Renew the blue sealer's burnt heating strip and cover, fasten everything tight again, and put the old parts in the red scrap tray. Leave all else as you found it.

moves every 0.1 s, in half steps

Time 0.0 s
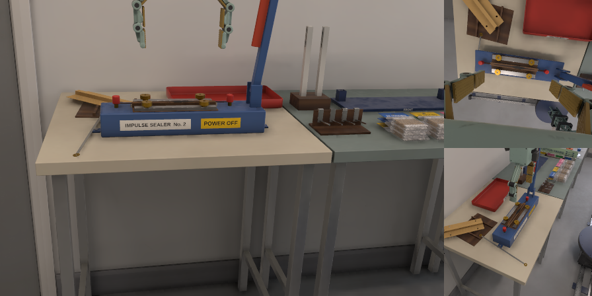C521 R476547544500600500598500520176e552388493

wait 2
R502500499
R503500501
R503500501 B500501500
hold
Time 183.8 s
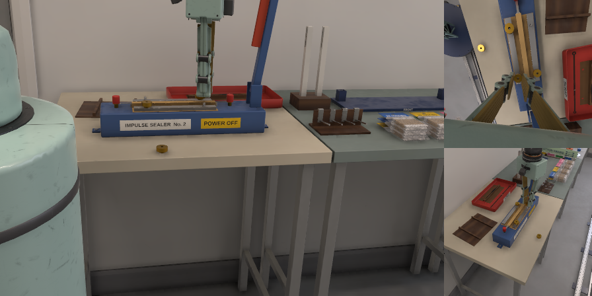C521 R489569543500600500511500599023e466383486

R500500500
hold
hold
hold
R502512499
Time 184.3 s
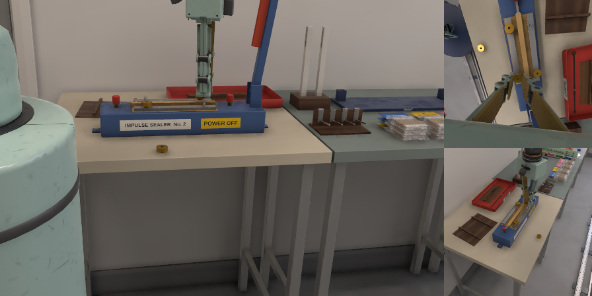C521 R489569542500600500511500599023e466383486

R502522499
R502526499
R499520498
R499512498
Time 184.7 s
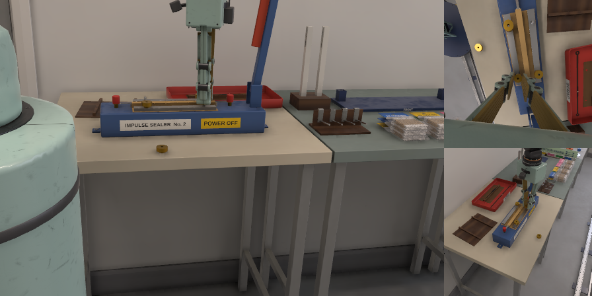C521 R490574543500600500511500599023e467386489

hold
hold
R499502498500532500500
R499502498500566500500
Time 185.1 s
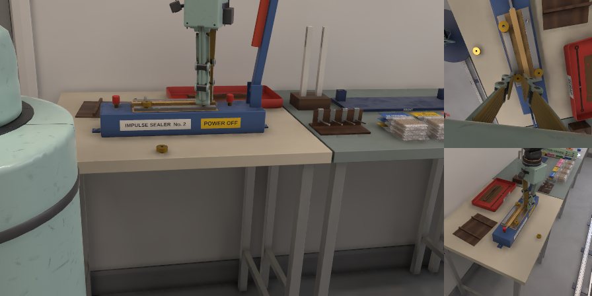C521 R490574542500600500526500596023e467386489

R499502498498580501500
R499502498500582500500
R499502498500582500500
R499502498500582500500
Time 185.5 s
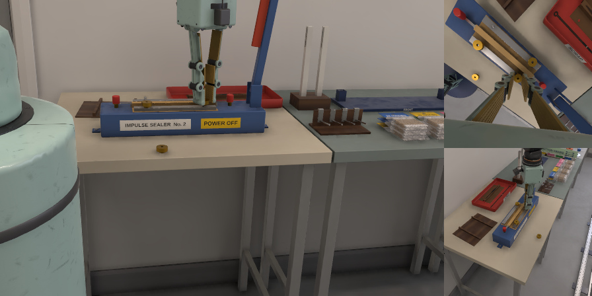C521 R489574542500600500571500570023e467386489

R499502498500582500500
R499502498501580502510
R499502498499560503504
R500502500498528501500
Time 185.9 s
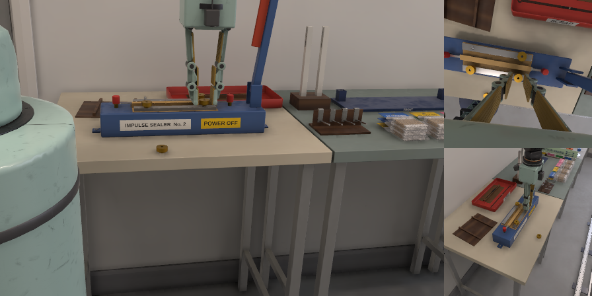C521 R489574542500600500597500523033e468386489

R498500501
R494498501
R496498487
R498498465
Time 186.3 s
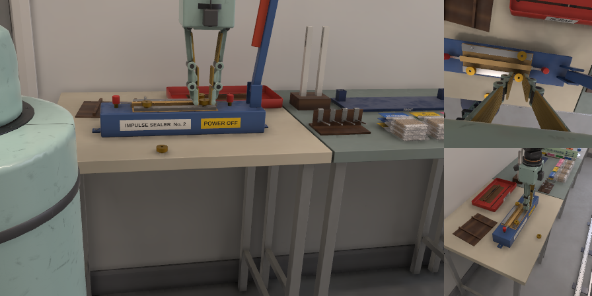C521 R489574541500600500598500520028e467386489

R508498462
R514500479
R510500524
R496500569
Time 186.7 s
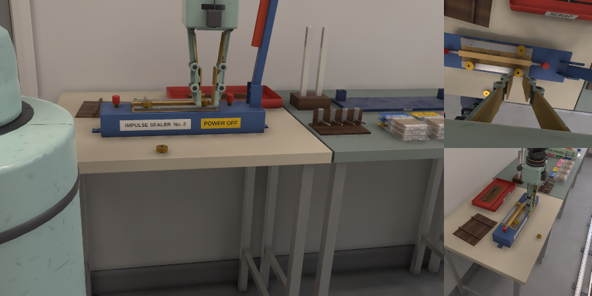C521 R490574540499600500598501521028e469386487

R484500577
R482502540
R489500478
R503500429
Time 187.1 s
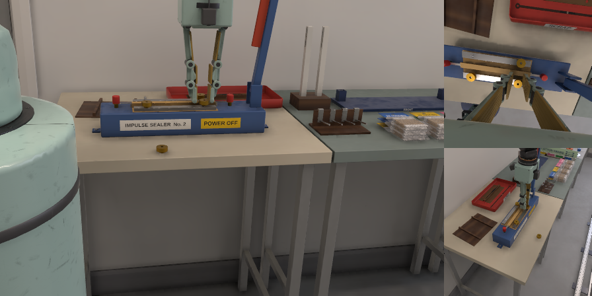C521 R488574545500600500598500521028e466388491

R516498423
R520498459
R511500522
R495502572
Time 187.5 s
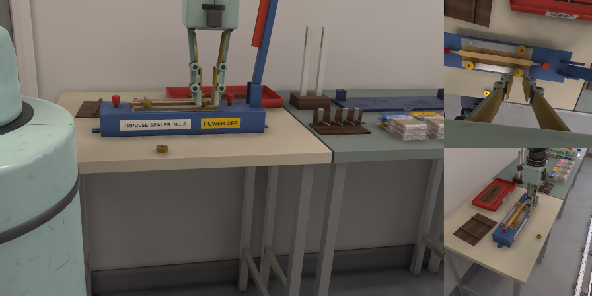C521 R490574540499600500598501521028e469385487

R484502577
R482502540
R489500478
R504500431
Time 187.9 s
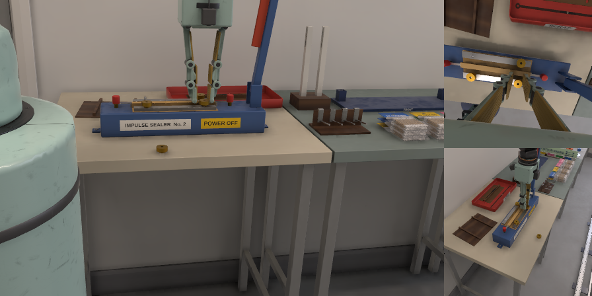C521 R488574545500600500598500521028e466388491

R516500423
R518500460
R511500522
R496500569
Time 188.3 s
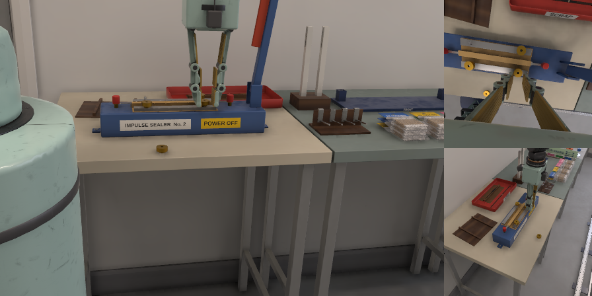C521 R490574540499600500598501521028e469386488

R484500575
R480502541
R489500478
R506500430
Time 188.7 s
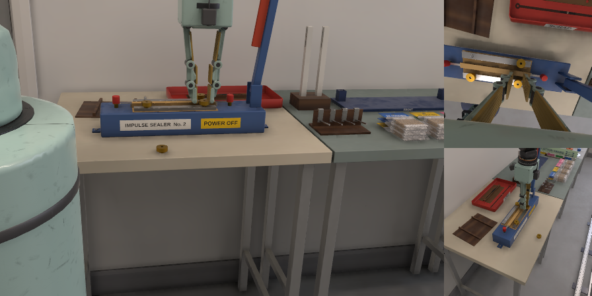C521 R489574545500600499598500521028e466388491

R516500423
R518500460
R512500519
R498500559
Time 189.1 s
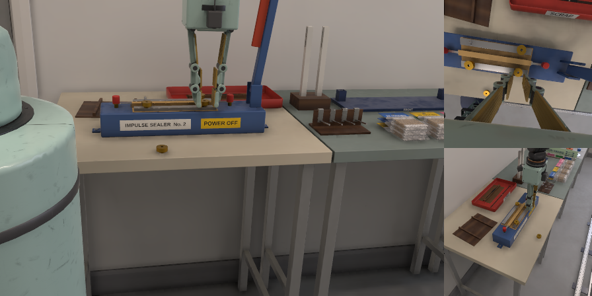C521 R491574540499600500598501521028e469386488

R486500567
R483500537
R489500487
R500500446
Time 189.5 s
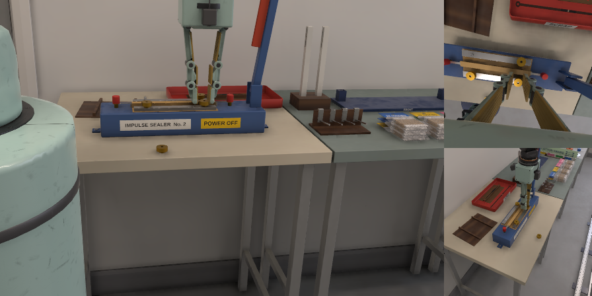C521 R488574546500600499598500521028e466388491

R512500443
R515500468
R512500514
R500500554
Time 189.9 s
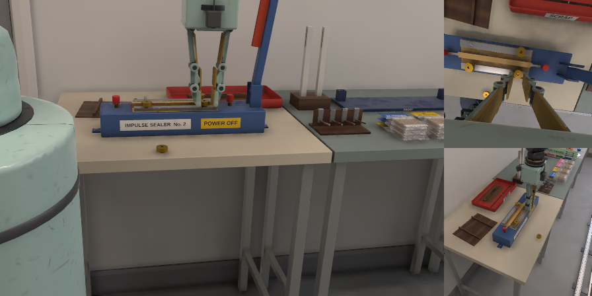C521 R491574540500600500598500521028e469386488

R488500557
R483502529
R488502495
R498500474
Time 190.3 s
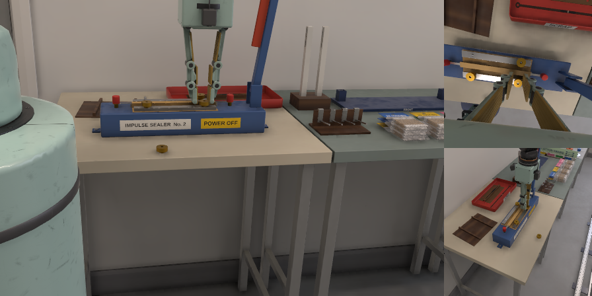C521 R488575546500600499598500521028e466388491

R505500471
R506500481501502502484
hold
R502500499498500501500
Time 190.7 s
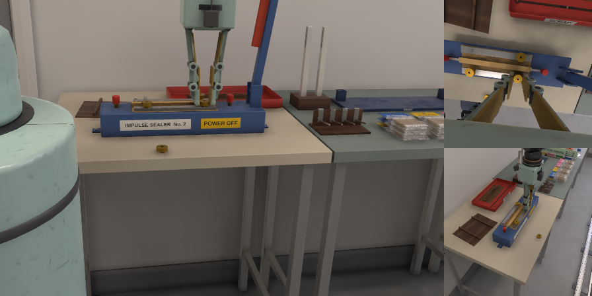C521 R489574543500600501598500520025e468387489

hold
hold
R499500498500520500500
R499500498500554500500
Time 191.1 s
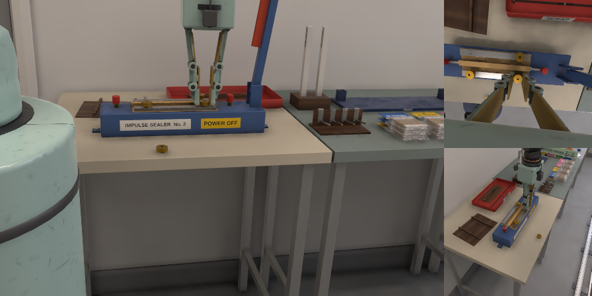C521 R489575543500600500599500515024e467387489

R499500498500576500500
R499500498500584500500
R500500500500584500500
R500500500498582501500
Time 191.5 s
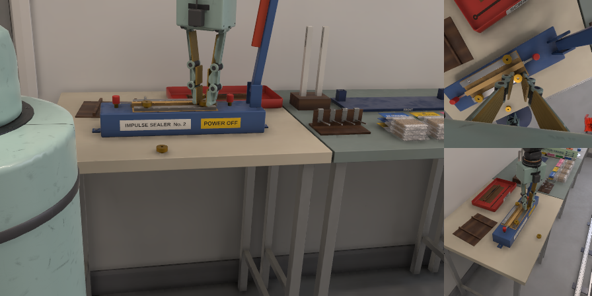C521 R489575542501600500591500458023e467387489

R500500500499570503500
R500500500500540500500
hold
hold
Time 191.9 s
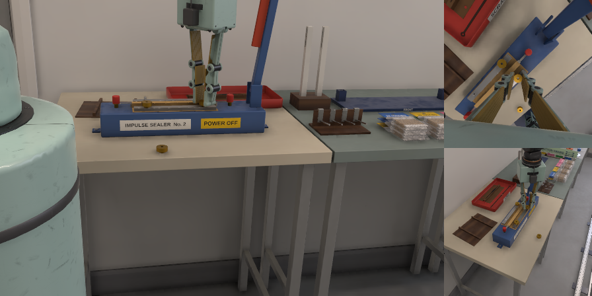C521 R489575542501600500574499432023e467387489

hold
R500500500499504503512
hold
hold
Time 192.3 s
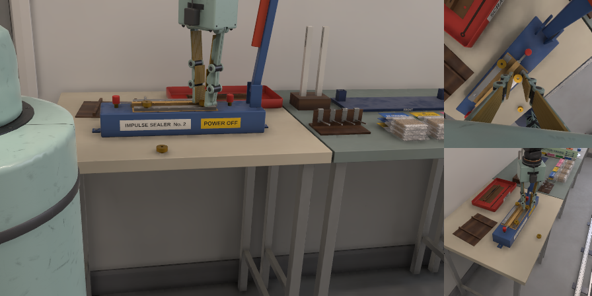C521 R489575542499600500573500432035e468387490

R500500500
R498496496502498499500
R493484490502490499500
R483476475500478500506
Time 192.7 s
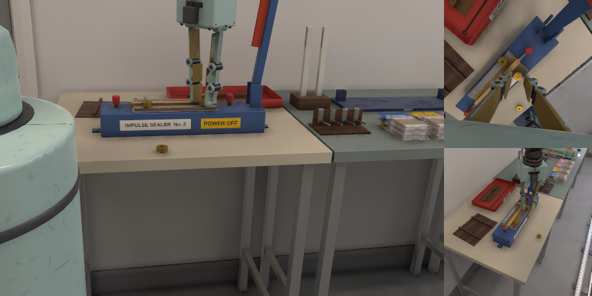C521 R488572541500600501576501435039e467386488

R469482451500458500500
R456496430500442500500
R449510420500432500500
R449522420497432499500
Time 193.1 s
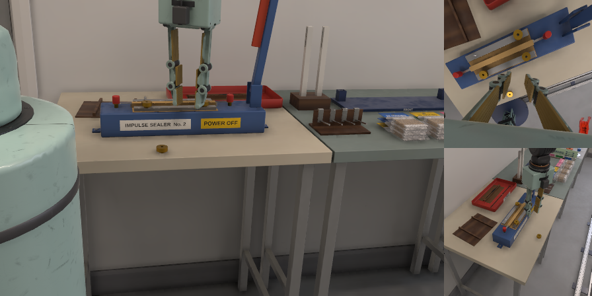C521 R479573526500600501597500474041e463379483

R450534422496434500500
R453540427496438502500
R458540434496444502500
R466536445498454501500
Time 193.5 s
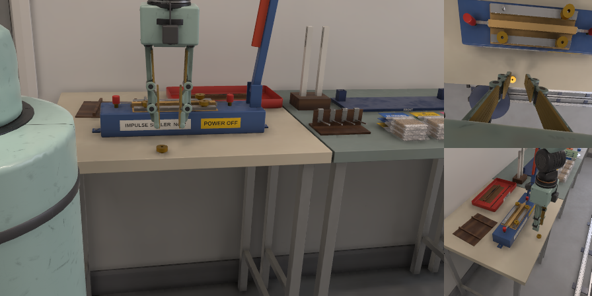C521 R470581511501600501598499518042e461380485

R475524463498468501500
R488514479496482502500
R496506491
R499502498
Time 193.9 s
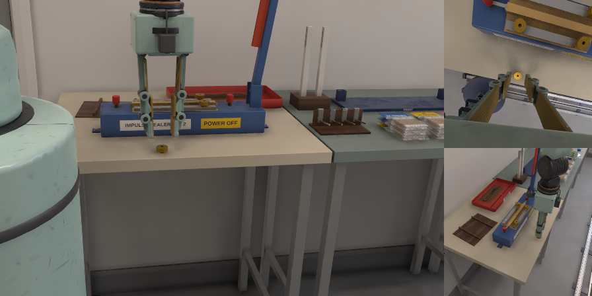C521 R468583507500600500596500530042e461383488

hold
R500500500500500500500
R500500500
hold
hold
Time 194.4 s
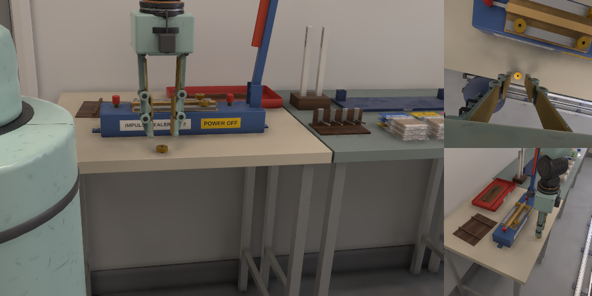C521 R467583507500600500596500529041e461383488

R500520500
R499538498
R499544498
R501532497500500500471
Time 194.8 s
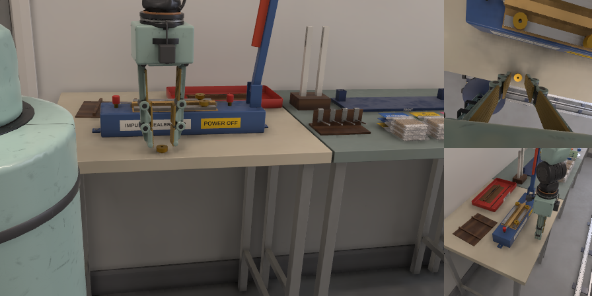C521 R467590507500600499596500529042e462388492

R500518500
hold
hold
hold
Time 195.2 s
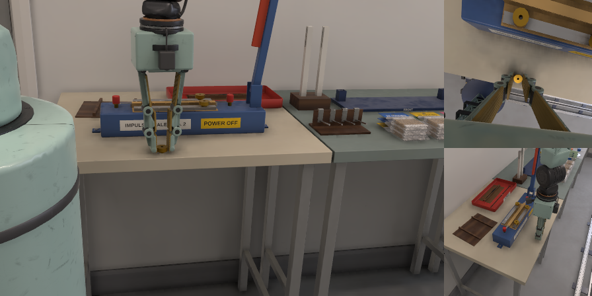C521 R467592507500600500596500529023e463390494

hold
hold
hold
R502482499
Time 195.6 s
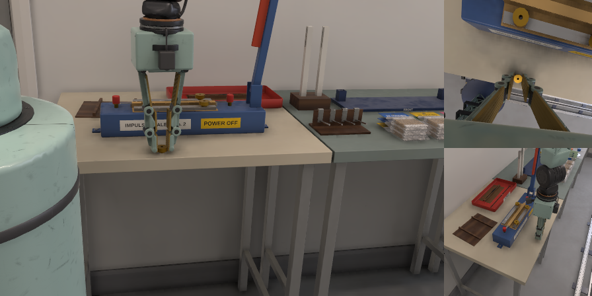C521 R467592507500600500596500529023e463390494

R501462502500498500500
R495440516500488500500
R487432538500472500500
R480434559498456501500
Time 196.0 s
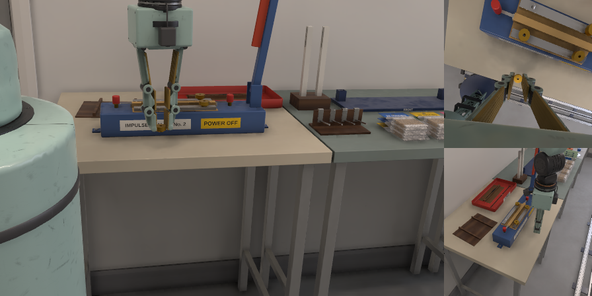C521 R466581510500600500592500539023e458381487

R475444575500444500500
R471458586501438502500
R469466591501432502500
R469480596503430501500
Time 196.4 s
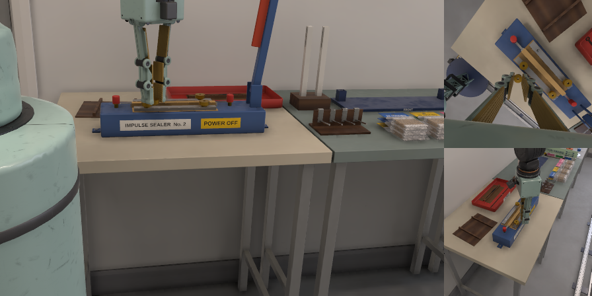C521 R459570530500600498561501580023e449377485

R467490596503430501500
R470496588504434503500
R475498579504442503500
R481500556505458502500
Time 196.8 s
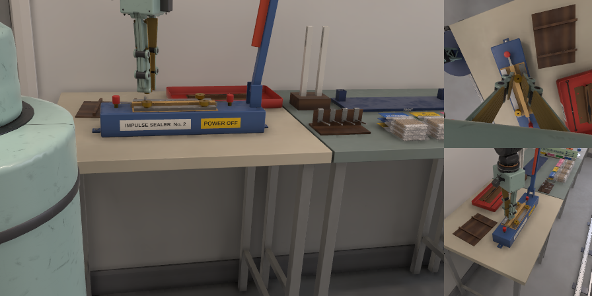C521 R453569548500600498519502598023e443381491

R488502535504474500500
R495500516504488500500
hold
hold
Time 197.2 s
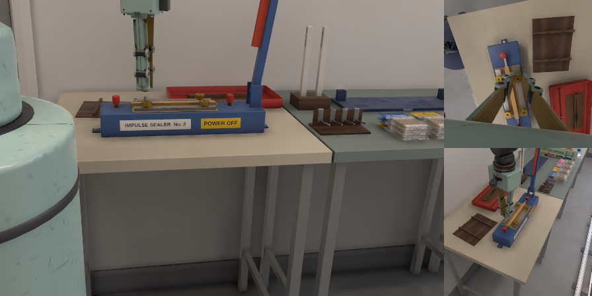C521 R452569551500600500510500599023e441382493

hold
hold
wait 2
R500512500
R499522498
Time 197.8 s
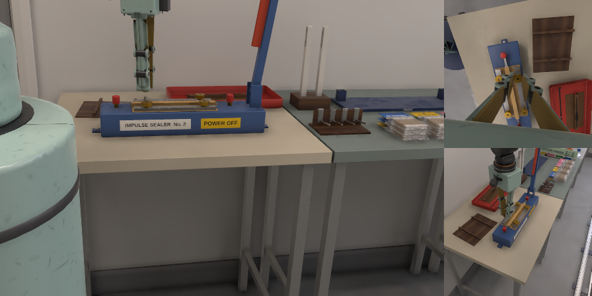C521 R452569551500600500511500599023e442383493

R500526500
R500520500
R500512500
hold
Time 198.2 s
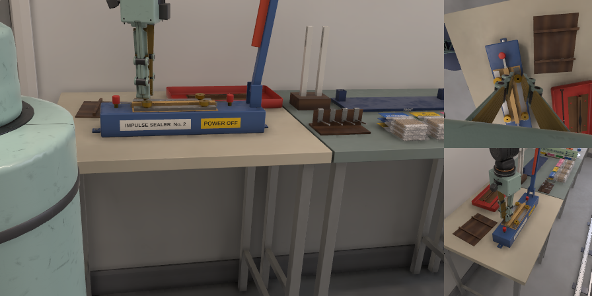C521 R452574551500600500511500599023e442385495

hold
R502502499500534500500
R502502499500566500500
R500502500500580500500
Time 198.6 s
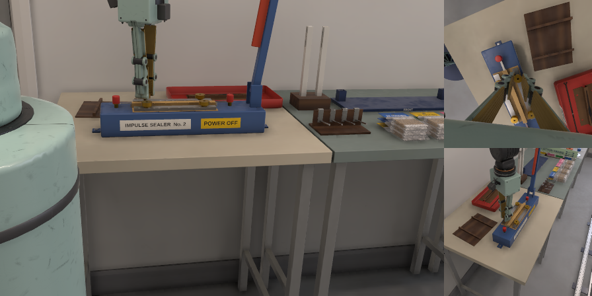C521 R452574551500600500527500596023e442385496

R500502500500582500500
R502502499500582500500
R502502499500580500500
R499502498500580500500
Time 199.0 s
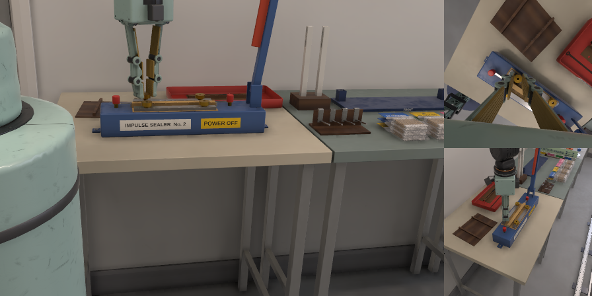C521 R452574551500600500581500559023e442385496

R499502498500582500510
R499502498500560500504
R502502499500528500500
R498500501
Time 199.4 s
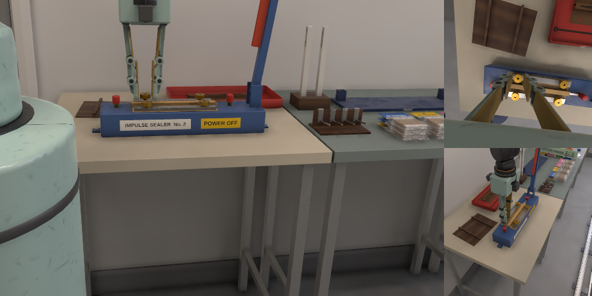C521 R452574551500600500598500521032e442386496

R495498498
R495498485
R500498464
R508498462
